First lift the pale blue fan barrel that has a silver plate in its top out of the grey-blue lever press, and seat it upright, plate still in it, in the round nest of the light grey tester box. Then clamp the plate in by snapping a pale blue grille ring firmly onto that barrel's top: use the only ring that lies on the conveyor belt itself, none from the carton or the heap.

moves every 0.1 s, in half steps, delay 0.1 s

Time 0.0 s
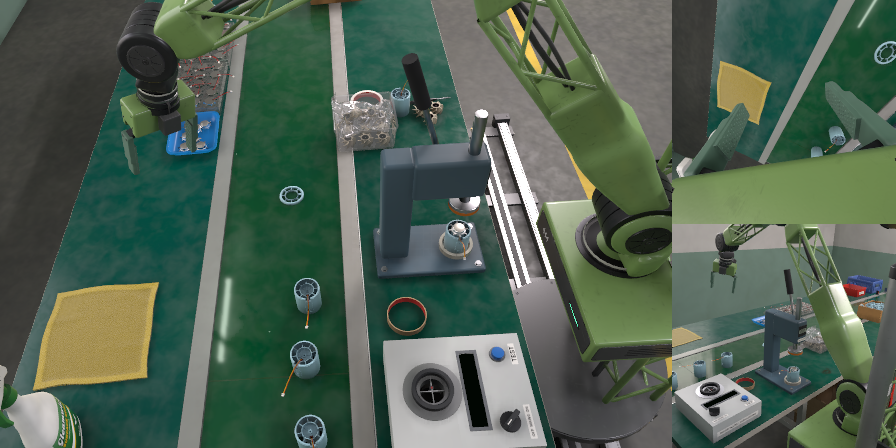C552 R408676429476597502575517564104e532574423

hold
R500496500
R500484500e500484500
R500466500e500466500
R500454500e502456500
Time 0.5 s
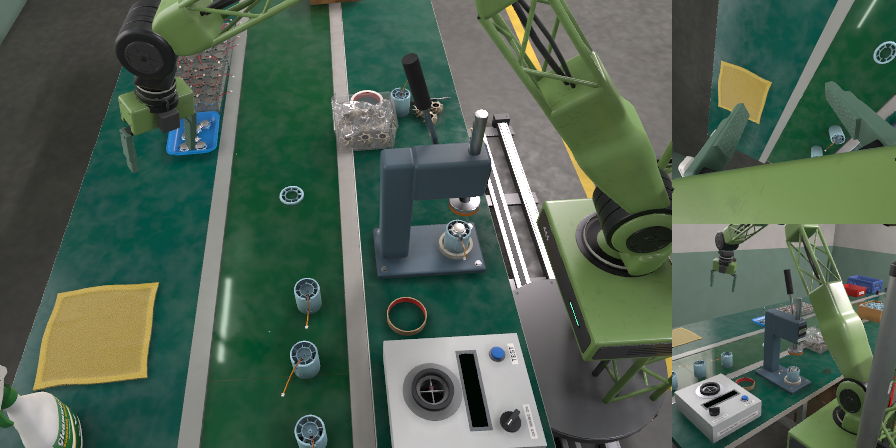C552 R408673429476597502575517564104e532573423

R500448500e504456500
R500452500e502458500
R502460500e500460500
R500464500e500460500
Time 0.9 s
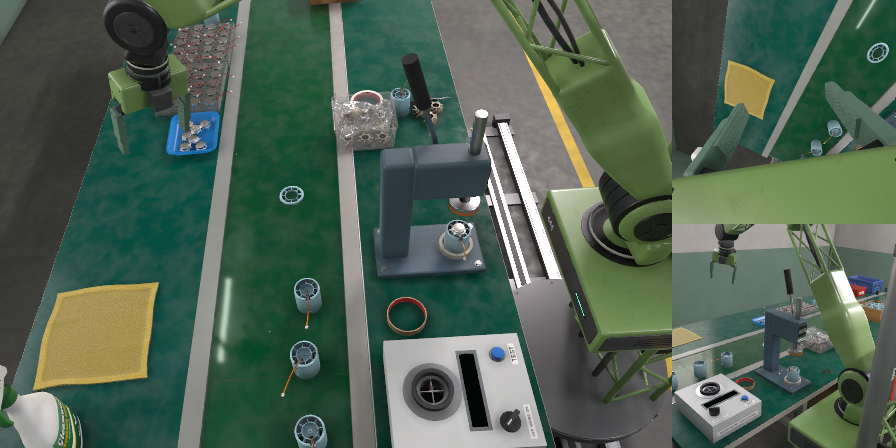C552 R408662429476597502575517564104e532563423

R500462500e500460500
R500460500e500460500
R500462500e498460500
R500470500e496462500
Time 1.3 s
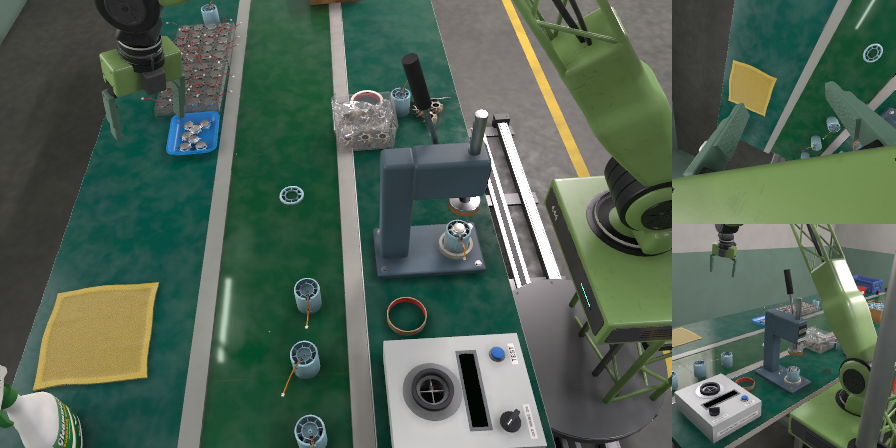C552 R408654429476597502575517564104e532555423

R500486502e496476500
hold
R500500500
hold
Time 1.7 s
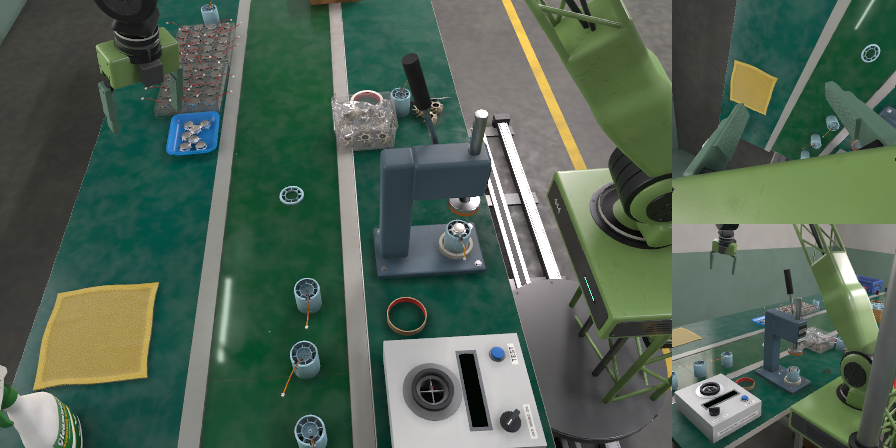C552 R408651429476597502575517564104e532549423

hold
hold
B500498502
B500493508
B500487515
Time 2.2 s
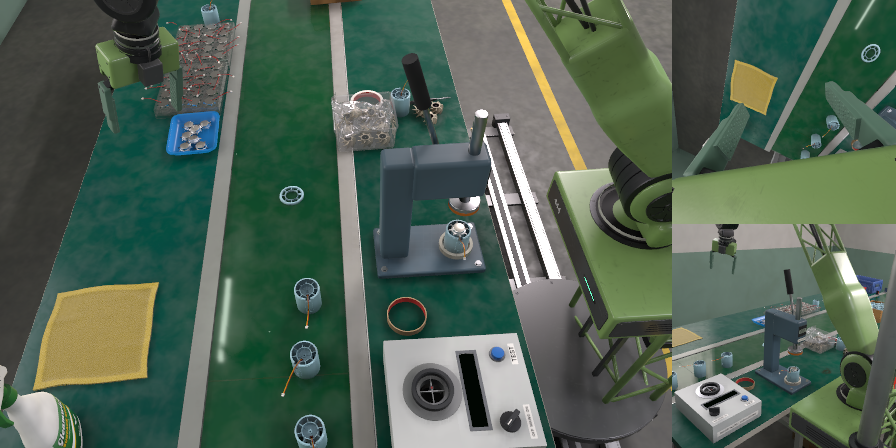C552 R408651429476597502575517565104e532549423

B500480522
B499474528
B498468534
B498462541
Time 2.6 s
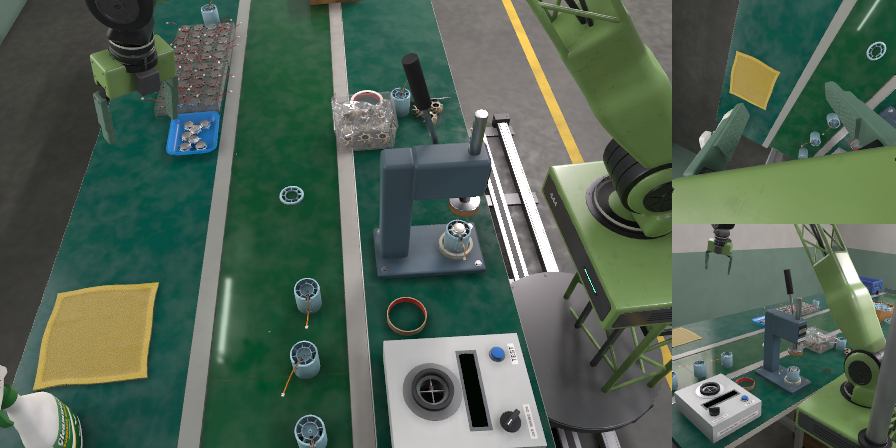C552 R408651422476597501570517569104e532549424

B497456547
B494451551
B491447555
B488443560
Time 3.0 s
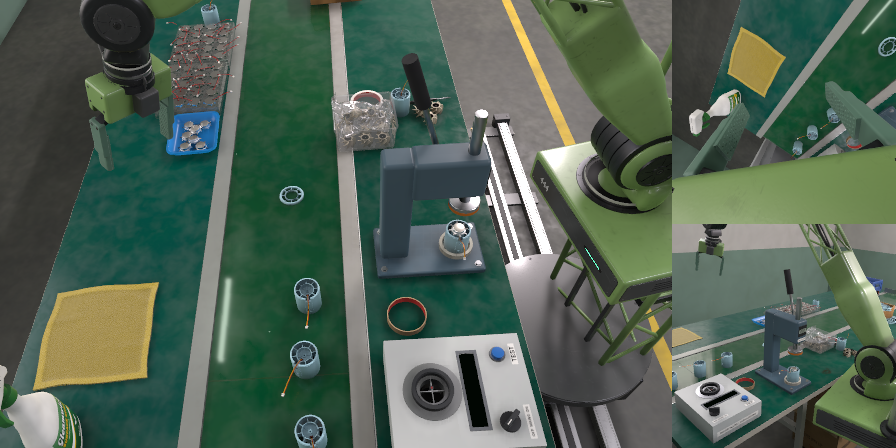C552 R410651407476597498560517578104e532549427

B484439563
B481436566
B477435568
B472436569
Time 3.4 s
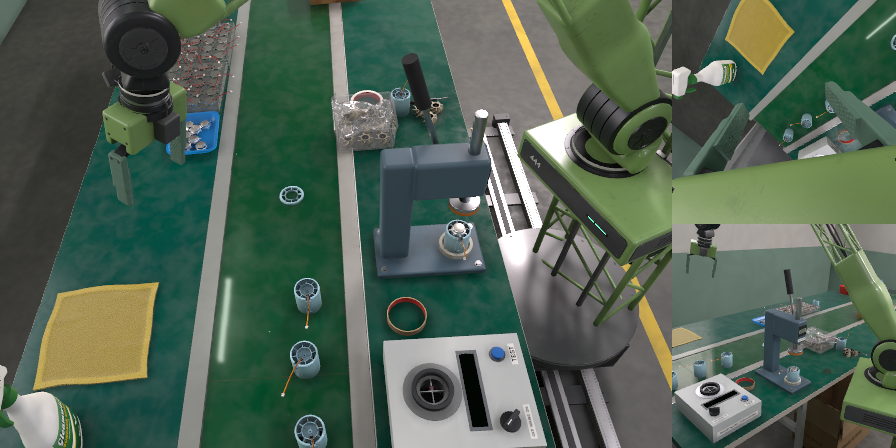C552 R421651390477597493544517588104e537549432

B469436570
B466437570
B463441569
B461445568
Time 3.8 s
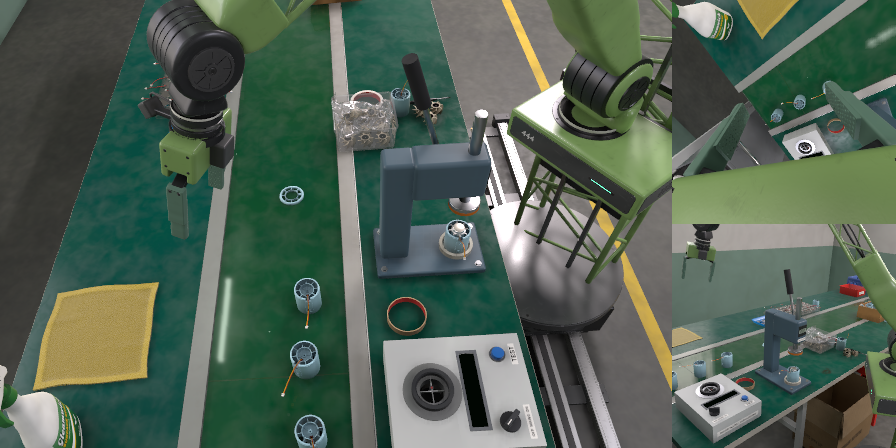C552 R443651375479597489524517596104e548549441

B460449566
B460453563
B460459559
B461465555
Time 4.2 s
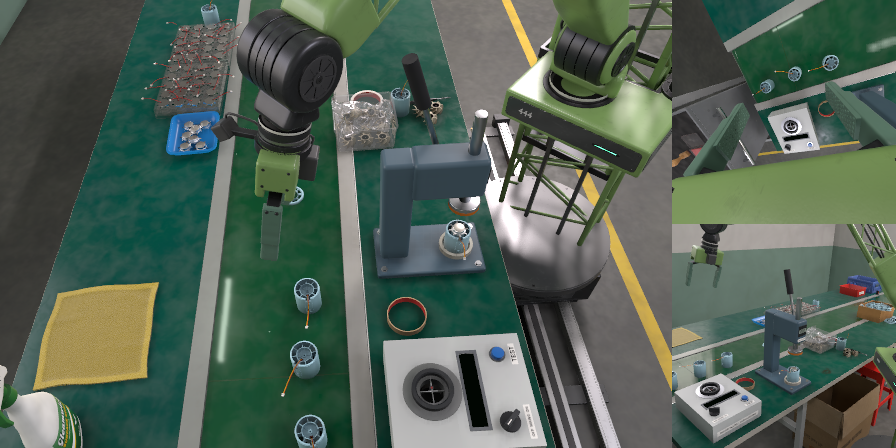C552 R473651366482597484504517599104e561549452

B465469550
B468474545
B470479540
B475483534
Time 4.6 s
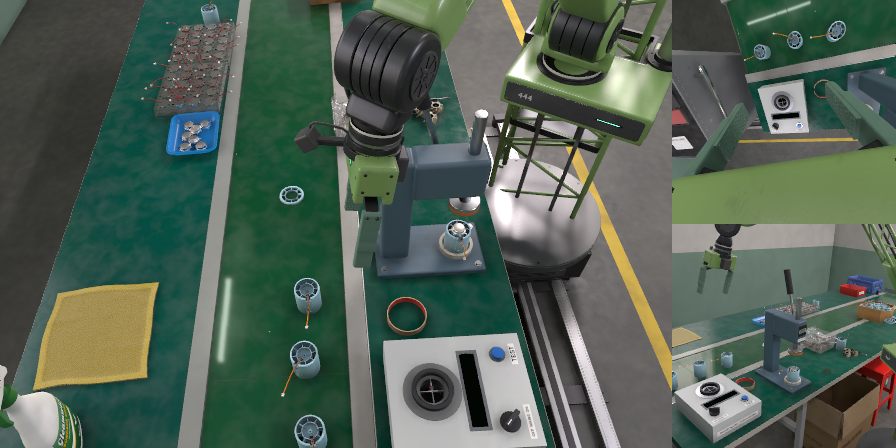C552 R500651362484597482489517598104e575549461

B480487527
B485491520
B489494514
B494497507
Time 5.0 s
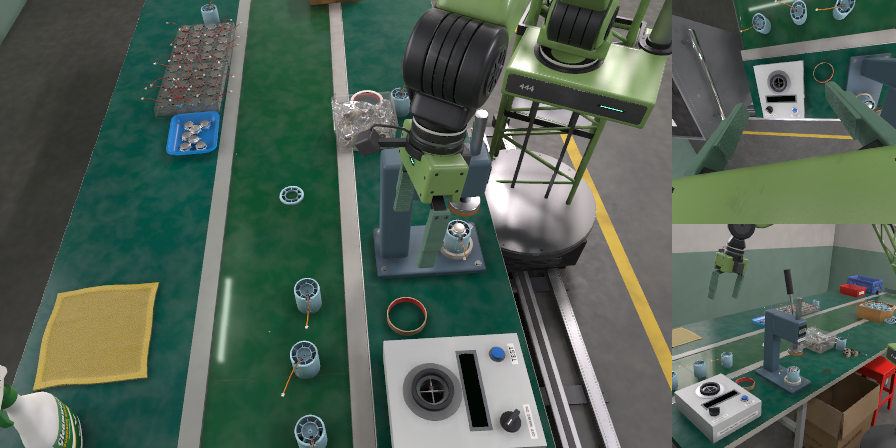C552 R518651362486597480480517597104e583549467

hold
hold
hold
hold
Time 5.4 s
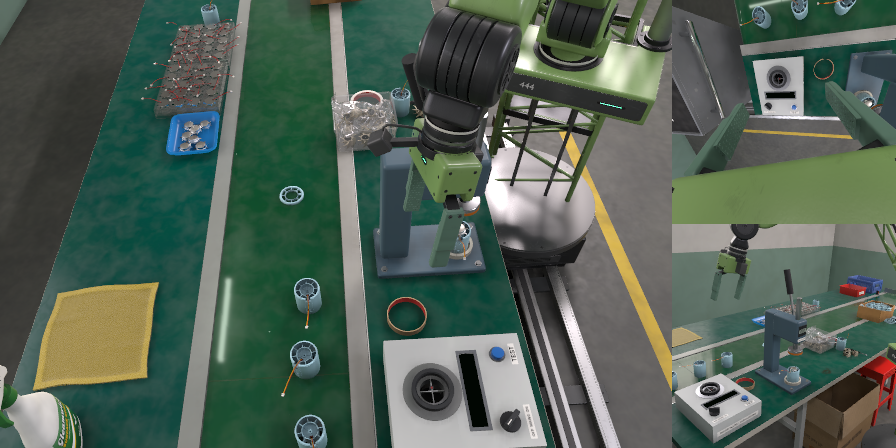C552 R520651362486597480479517596104e584549468

hold
R512516497497508499474
R526536493492516498500
R543554490488524496500
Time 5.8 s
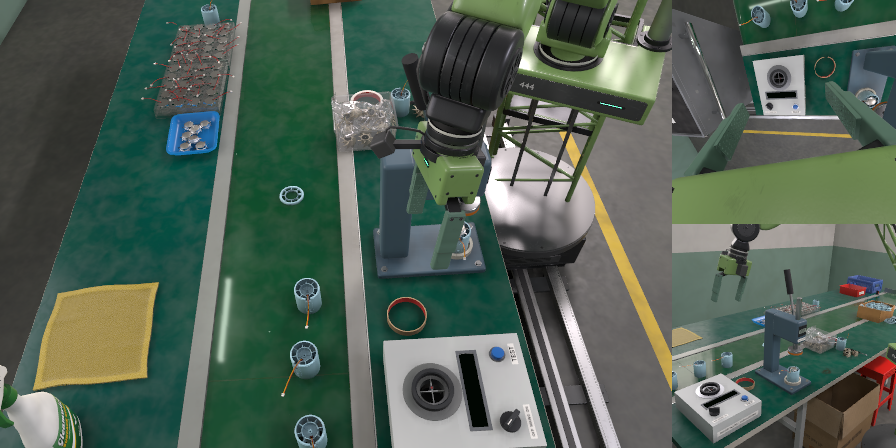C552 R522653361486597479483519597101e585549467

R559568492485530495500
R572580495482536494500
R578586501480540491500
R585584509478542488500
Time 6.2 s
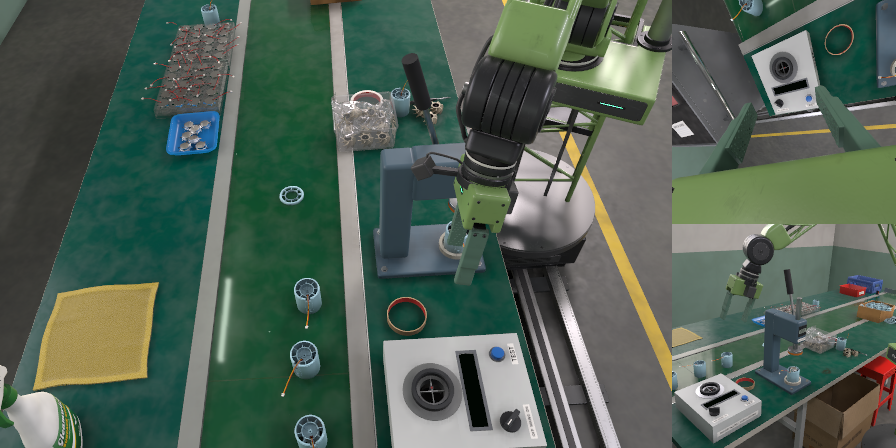C552 R536669360484594471508531595078e590548466

R587582515479542485500
R589576523478544483500
R587572527477544481500
R576556528480538482500
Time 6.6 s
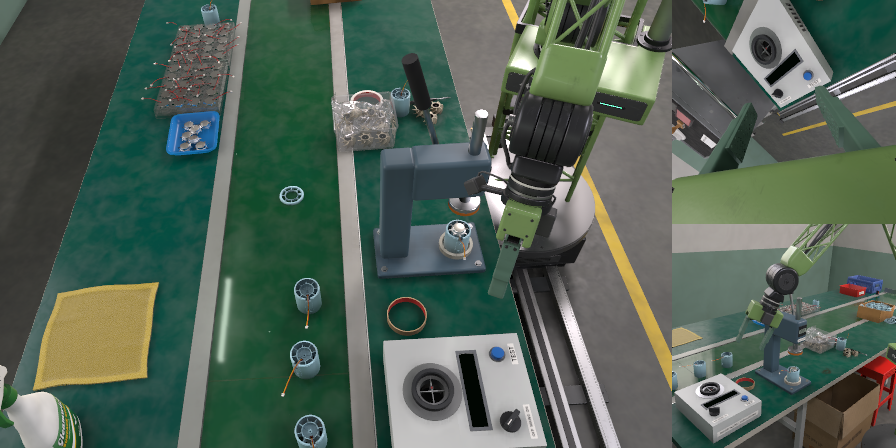C552 R555687364483590461542543580078e596548464

R559544527485532483500
R551540525487528487500
R551538525486528485500
R551534530485530483500
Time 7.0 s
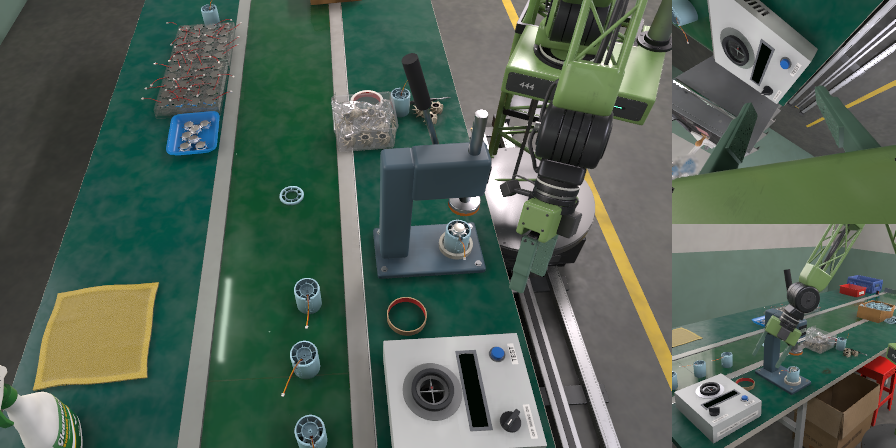C552 R568697370483587453565546561078e601547462

R549532533484532482500
R552534539483536480500
R554538546479544478500
R550536554478550476500
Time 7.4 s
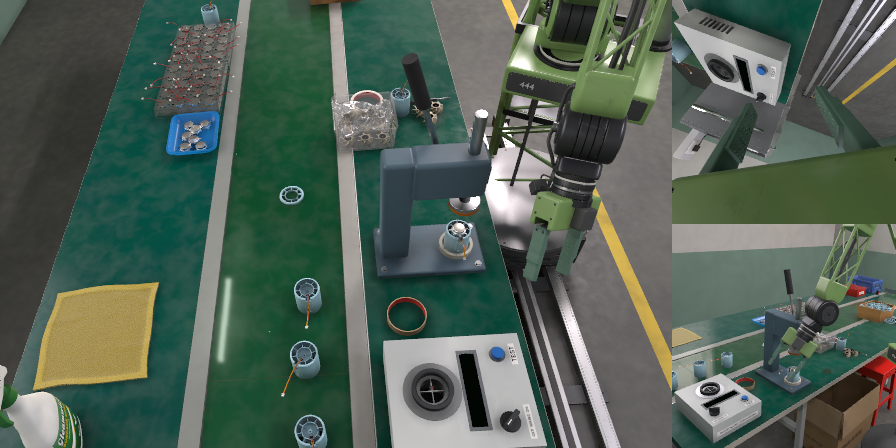C552 R579705378481583447584541535078e605548460

R542532556478552476500
R529530559476552477500
R518526559477554479500
R503522559479556480500
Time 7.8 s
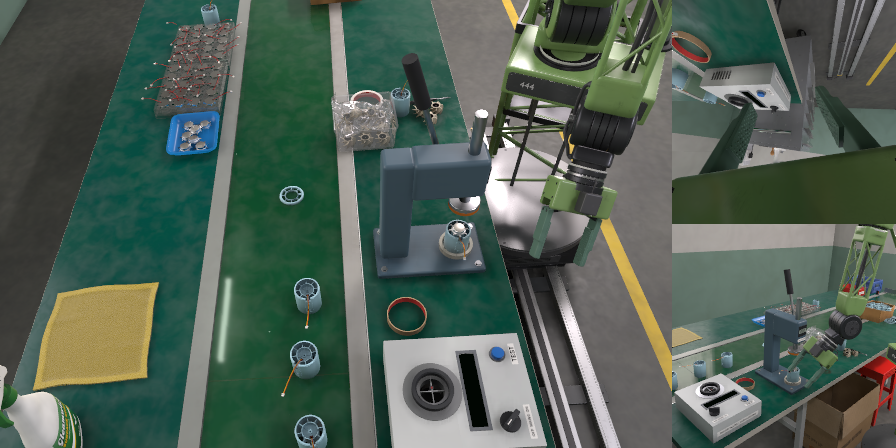C552 R587712391473577441596527491078e610550455

R492520556479556485500
R478520556479556489500
R465518554479558492500
R455520553481560495500
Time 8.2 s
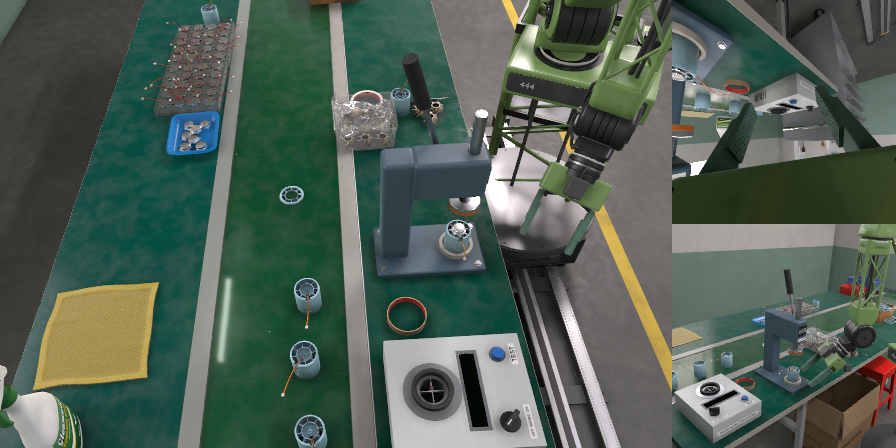C552 R584716404456571444585511448078e613555448

R446520550484562501500
R440524551485562507500
R436526553486562508500
R440530548491558508500
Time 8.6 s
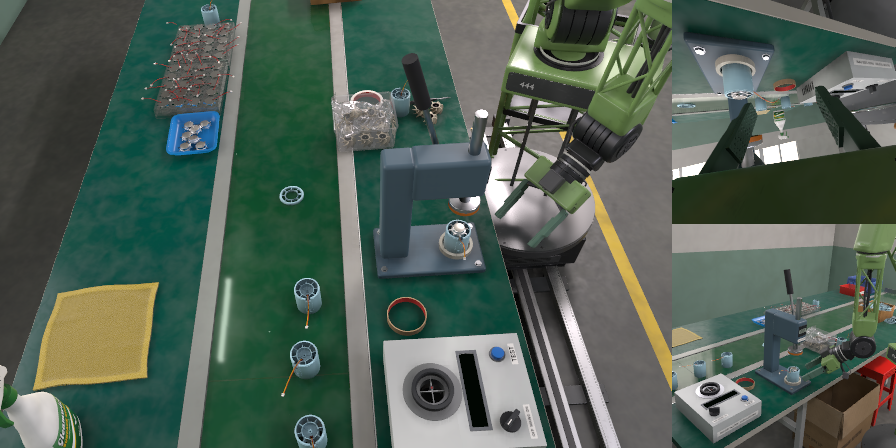C552 R572721415433564461552503415078e614563439

R450528540495550508500
R462524530497538507500
R473518521499528506500
R483514515499518503500
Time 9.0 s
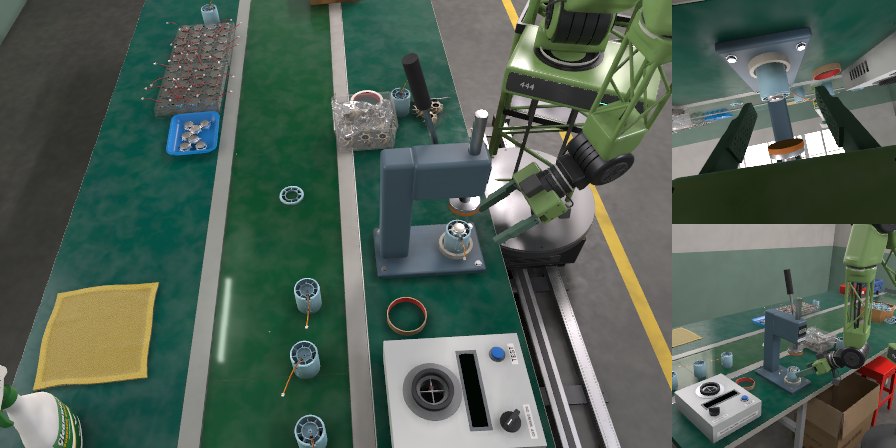C552 R562726423421559483521500402078e612573430

R493508507499510503500
R496502505501506502500
hold
hold
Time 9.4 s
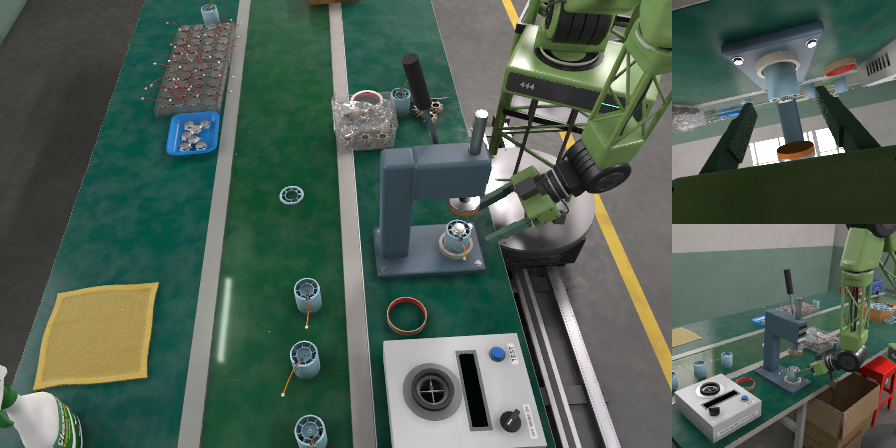C552 R560727425419557489513500401078e611576427

hold
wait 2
R492508498
R482516497
R470524497
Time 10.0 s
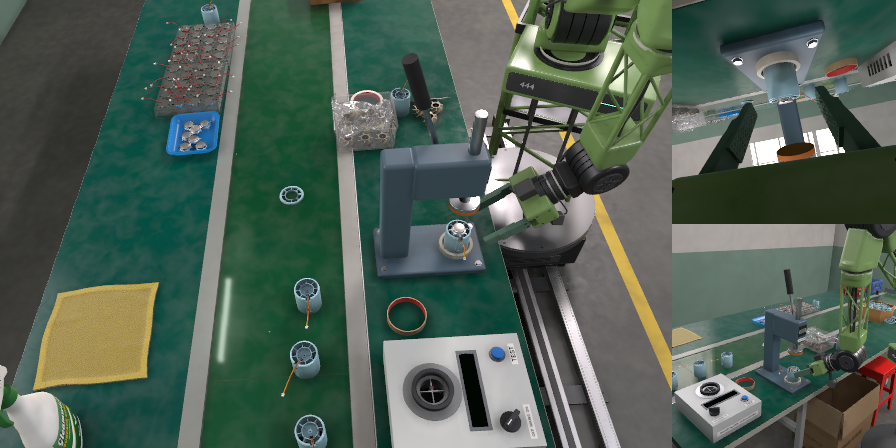C552 R559729425419557490513500401078e610576427

R465528496497500499500
R462530495
R465528496
R472524496
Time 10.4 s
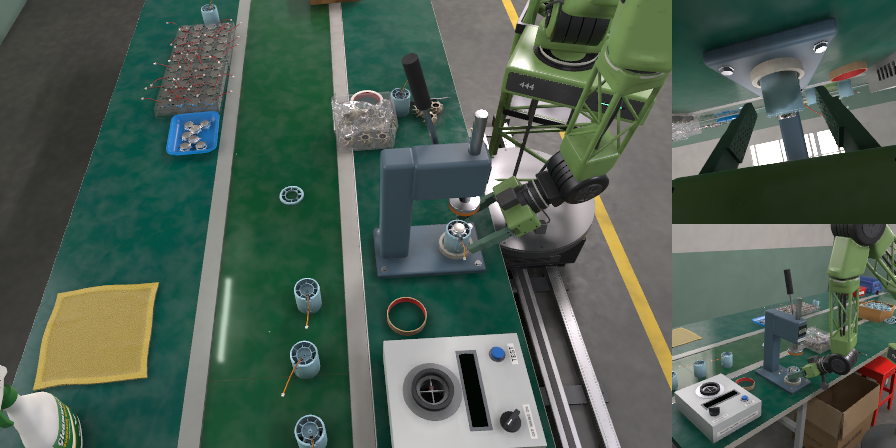C552 R551735424419558489513499401078e602582424

R477518497
R487510498
R492506498
R497504499
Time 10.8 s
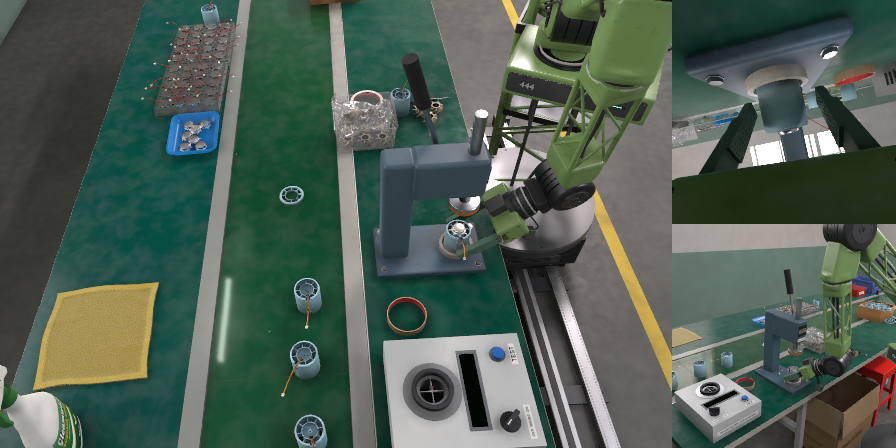C552 R547738423419558489513499401078e596586422

R498502501
hold
hold
R500500500500500500463
hold
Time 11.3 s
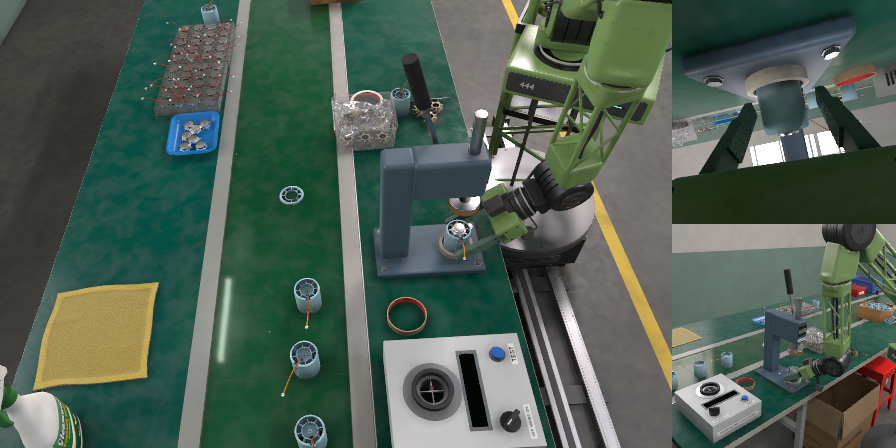C552 R547738424419558489513499401078e596587422

hold
hold
hold
hold
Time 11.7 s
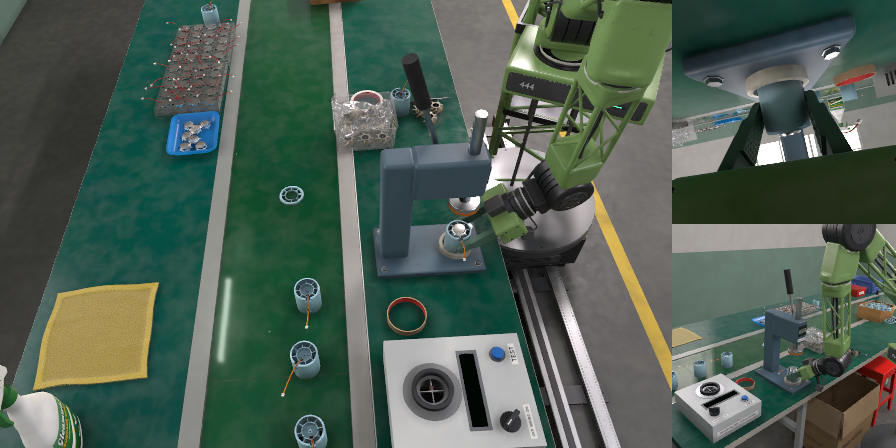C552 R547738424419558489513499401051e596587422

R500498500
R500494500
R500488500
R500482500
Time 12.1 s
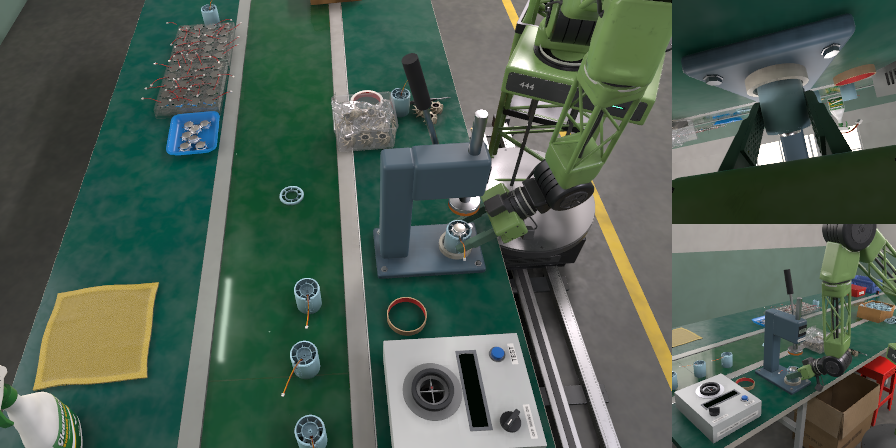C552 R547738424419558489513499401050e596586422

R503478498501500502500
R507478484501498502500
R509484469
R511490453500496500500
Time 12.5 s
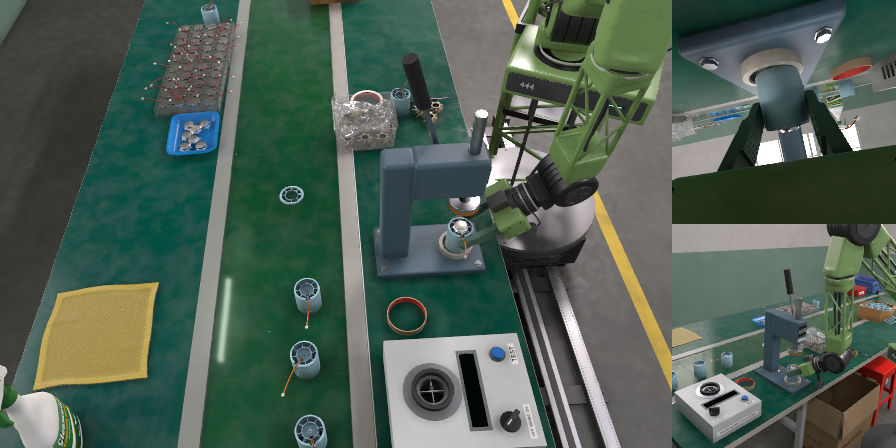C552 R548734422419557489514500401052e598582425

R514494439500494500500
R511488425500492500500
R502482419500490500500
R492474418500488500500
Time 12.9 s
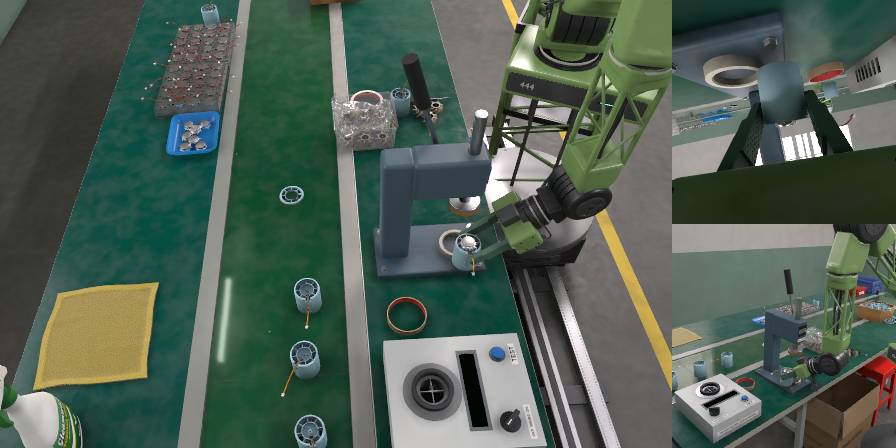C552 R550731409419557486517500402052e603580425

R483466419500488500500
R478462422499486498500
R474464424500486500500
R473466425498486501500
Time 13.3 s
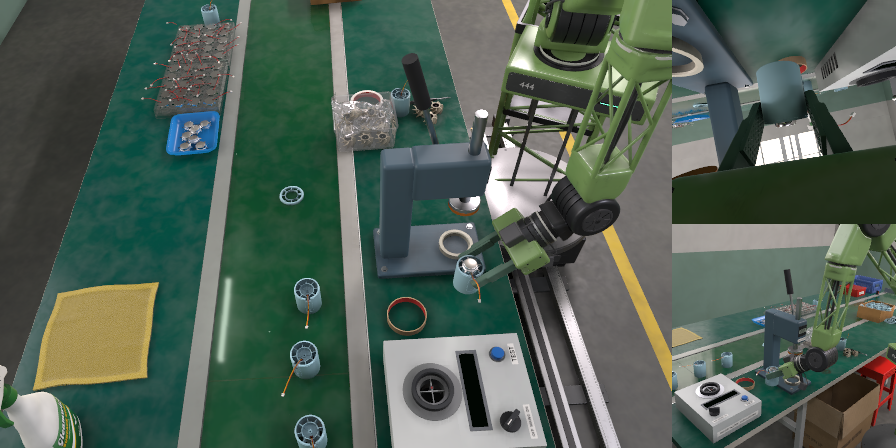C552 R547725391421558479526500403051e603575429

R473468422498486501500
R471472422500484500500
R470478420500484500500
R467484419500486500500
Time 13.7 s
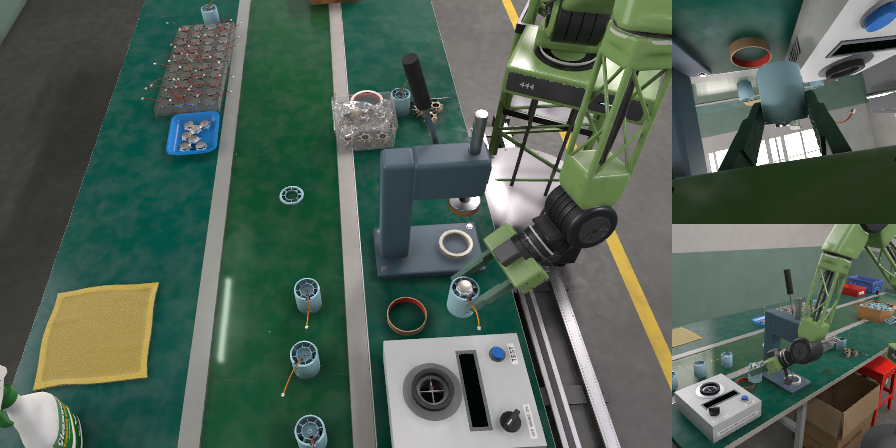C552 R541718374423557471536501407051e601573432

R467490419500486500500
R466496418497486499500
R465498420497486499500
R468500428500488500500
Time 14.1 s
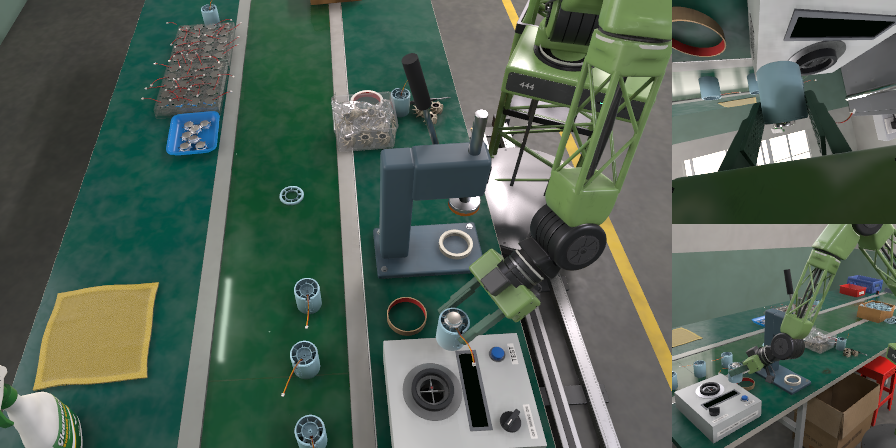C552 R534715356427557463545500411050e596576430

R471500438500488500500
R477500448498490501500
R484502458498492501500
R487502468500494500500
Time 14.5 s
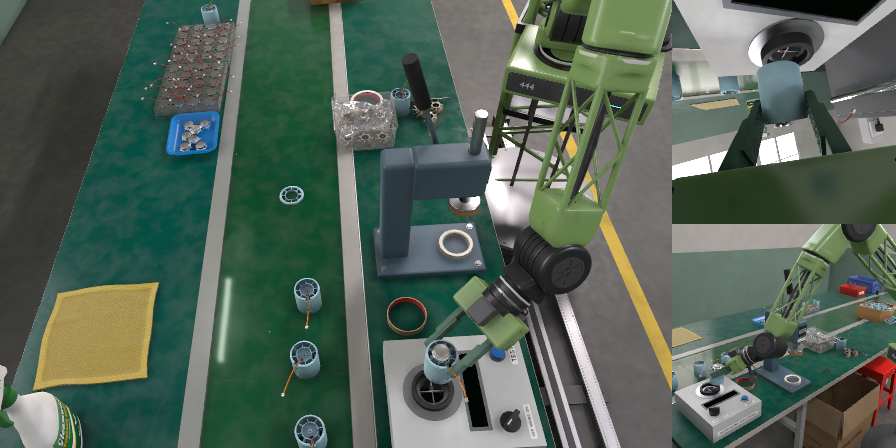C552 R527715342430557457553500415050e592581428

R491500477500496500500
R494498487
R498500492
hold
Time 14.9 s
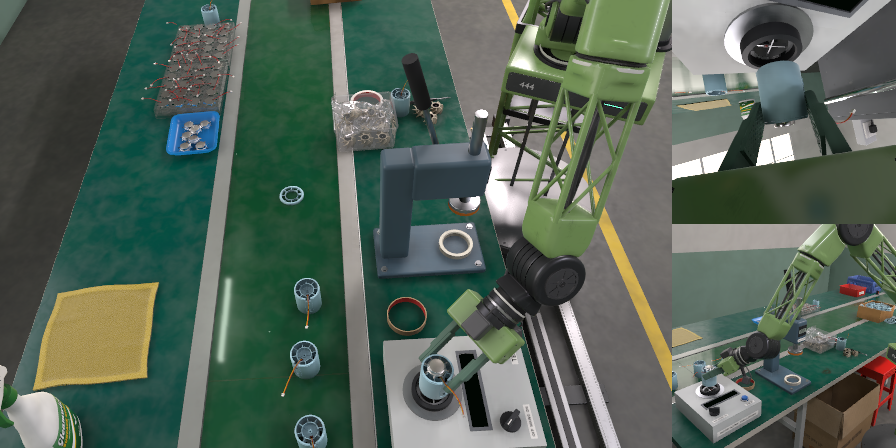C552 R525715336432557455555500417050e590583426

hold
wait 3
R499504503503500501500
R499512503504500500500
R502518503504500500500
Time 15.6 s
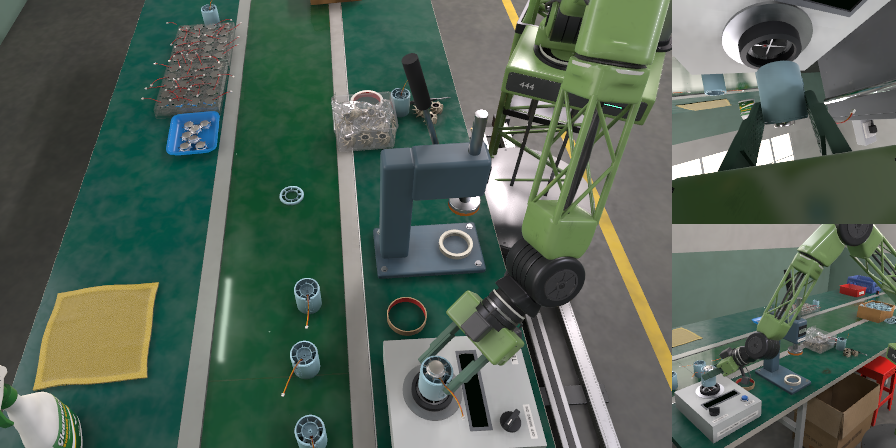C552 R525716336431557455555501417050e590584426

R502520503506500501500
R501522502
R500522500
R500518500
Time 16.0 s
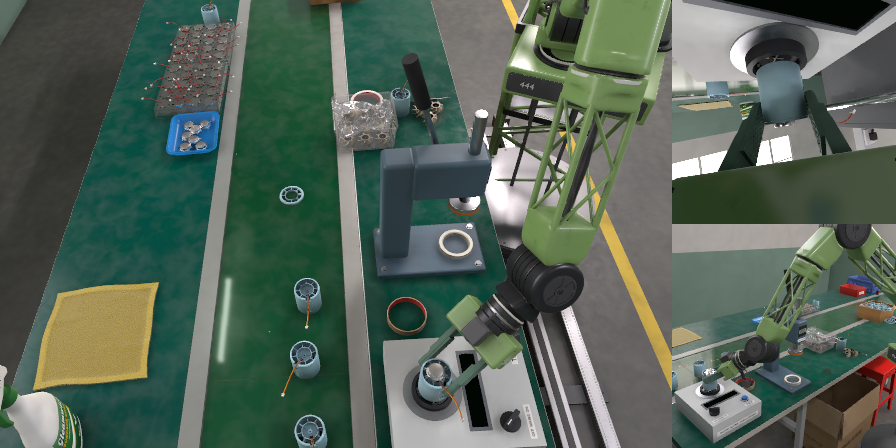C552 R525720337431559457555504417050e590586424

R500512500
R500508500
R500504500
hold
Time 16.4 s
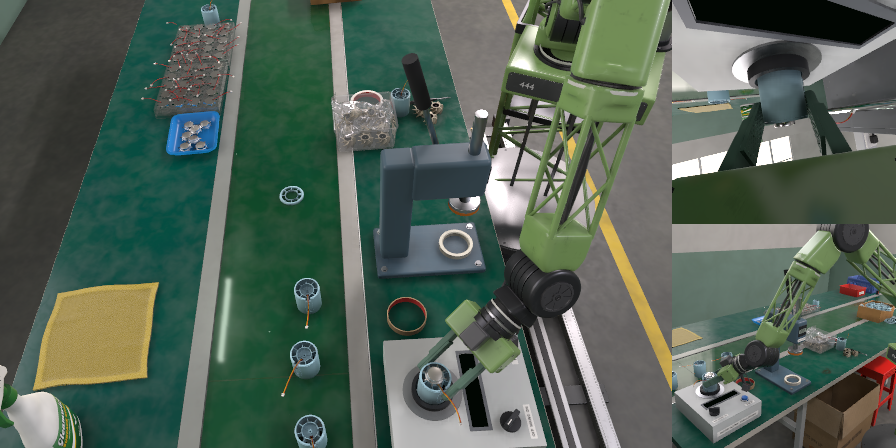C552 R525723337431559457555504417050e589588423

hold
R500502500502500499523
hold
R500500500500500500500
hold
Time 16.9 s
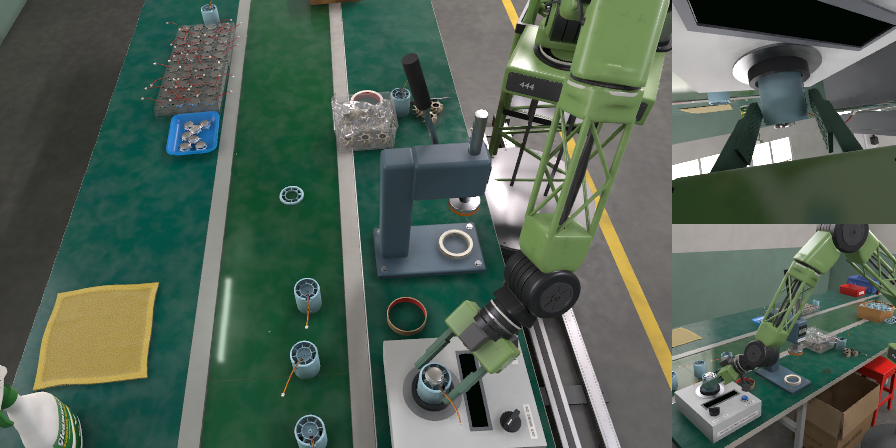C552 R525723337432559457555504417068e589589423

hold
hold
R508494505
R519484512
R533466520500498500500
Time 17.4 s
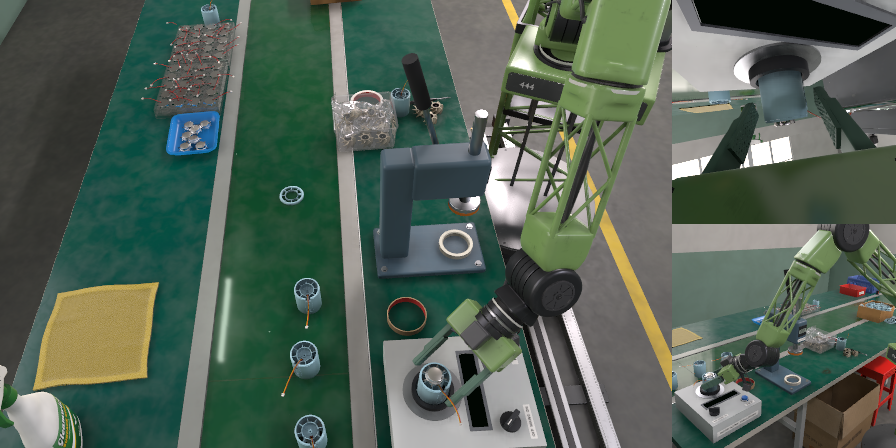C552 R526722338431559457555504417074e590588423

R543450528497496499500
R525438522495490496500
R484432505492478495500
R451434497491472494500
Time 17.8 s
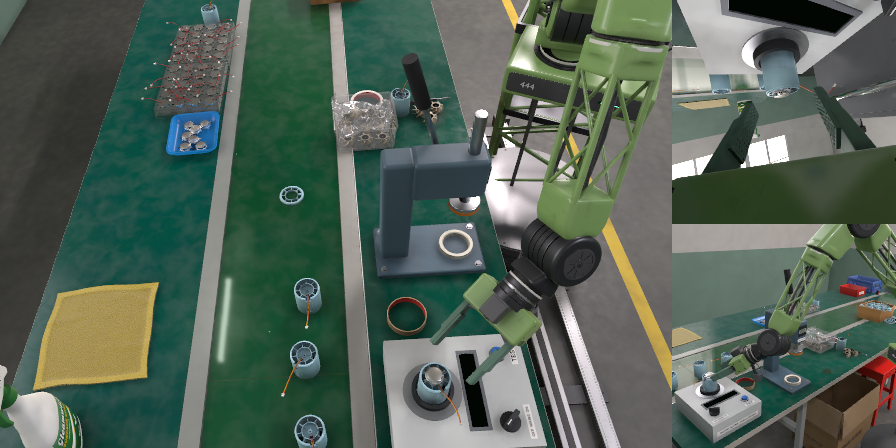C552 R532710342435559451561501420074e594578430

R444442501496472493500
R445450510500474493500
R443458514503476493500
R442462512508480490500
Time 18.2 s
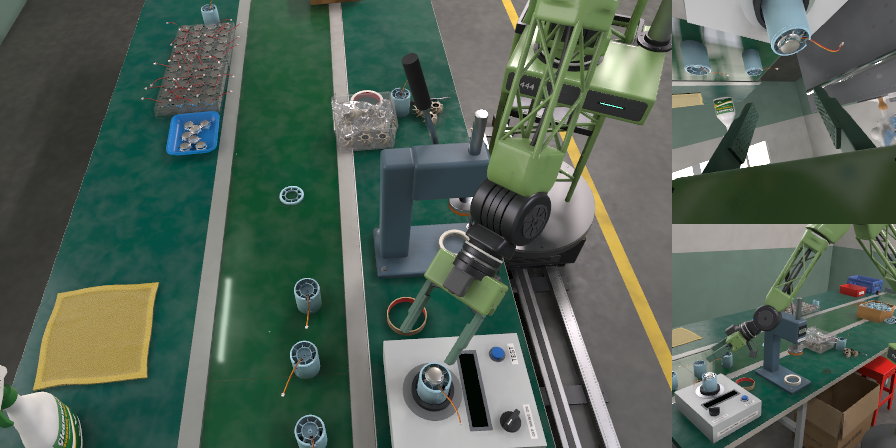C552 R520698343449560438575496434074e584568443

R442464510513484490500
R439460512517486490500
R427454512523490488500
R421442509528494485500
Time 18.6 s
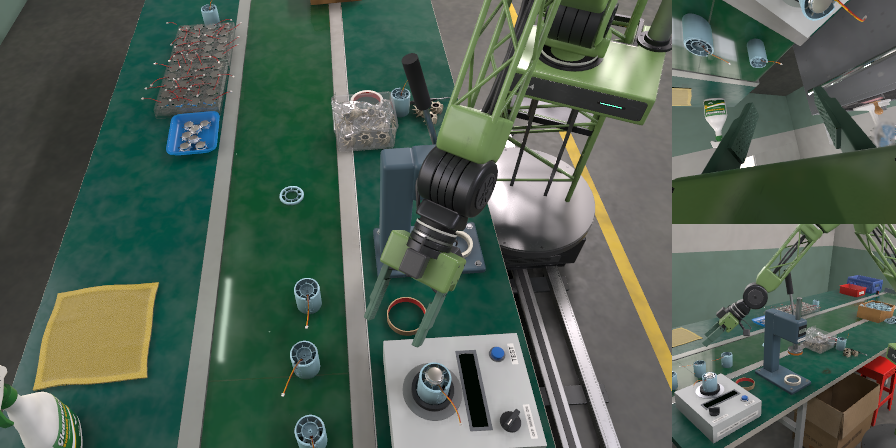C552 R507690346462571440582497443074e575564452

R428432505530500484500
R439430504528502485500
R458440505523502488500
R476458503515502491500
